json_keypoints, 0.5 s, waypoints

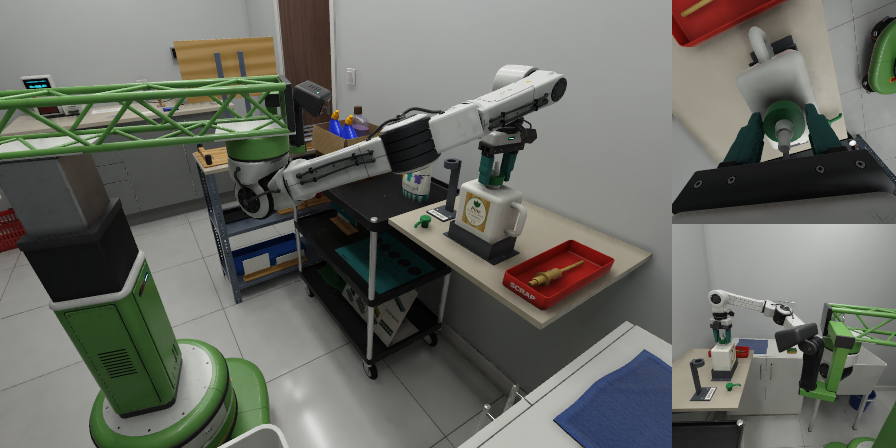R 905 -85 204, 0 0 -100, -100 -9 0, 53. Base. Camera 327 -780 553, 19 84 -51, 97 -24 -3
{"arm": {"points": [905.3, -84.7, 323.5, 941.8, -81.4, 203.6, 869.0, -87.8, 203.5]}, "base": [0.0, 0.0, 0.000]}

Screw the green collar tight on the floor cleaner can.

{"arm": {"points": [905.8, -84.9, 324.1, 918.9, -50.6, 204.1, 892.4, -118.7, 204.0]}}
